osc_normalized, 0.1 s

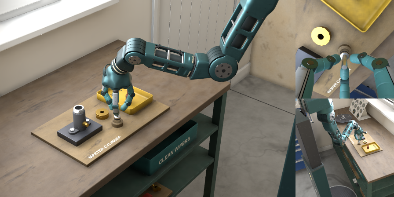R 484 169 78, 0 0 -100, -99 13 0, 22, tips 0 -19 152, 18 10 152, -16 9 152. Base. Camera -173 1355 979, 35 -77 -54, -90 -43 2

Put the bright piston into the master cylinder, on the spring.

[0.000, 0.000, -0.005, 0.000, 0.000, 0.000, 0.80, 0.000, 0.009, 0.000, -0.010, -0.006, 0.000, 0.007, -0.004, 0.000, 0.000, 0.000, 0.000]
